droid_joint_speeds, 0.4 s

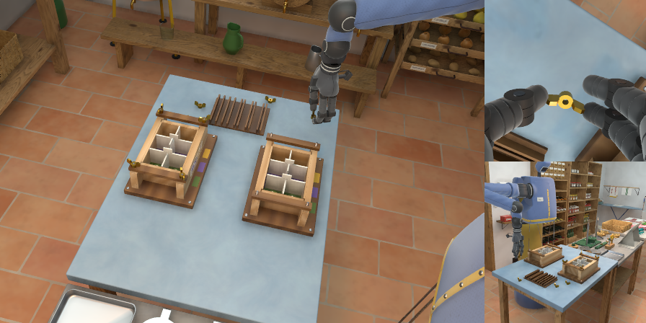R joints 106 73 -118 111 -76 -1 -5, 621 -556 93, 1 -1 -100, -66 75 -1, 34, tips 0 -29 177, 15 26 178, -15 29 179. Torso joints 777. Base. Camera 414 602 1108, 24 -62 -75, -89 -45 9

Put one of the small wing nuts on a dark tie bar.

[0.24, -0.10, 0.02, 0.53, -0.16, 0.08, 0.53, 0.79, 0.000, 0.000, 0.000, 0.000, 0.000, 0.000, 0.000, 0.000, 0.000, -0.015, 0.000, 0.000, 0.000]
